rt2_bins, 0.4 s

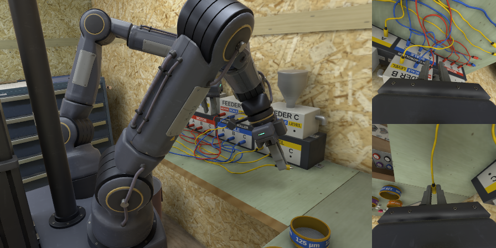R 454 -306 857, 18 -38 -91, 89 45 0, 12. L 510 35 935, 39 18 -90, -45 89 -2, 22. Base. Camera -126 -678 1180, 56 77 -30, 80 -60 -5

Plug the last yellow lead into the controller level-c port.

0 145 151 132 129 127 189 255 122 175 126 129 128 188 203 128 128 128
